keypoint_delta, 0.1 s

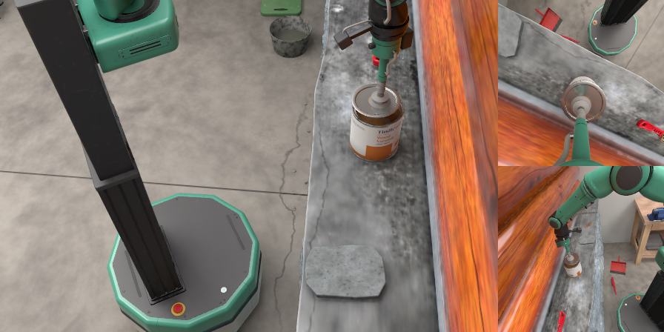R 218 770 775, 5 100 -1, -39 3 92, 0. Camera 1907, -5 78 63, 100 7 0

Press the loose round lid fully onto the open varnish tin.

R502501501501500499501500499
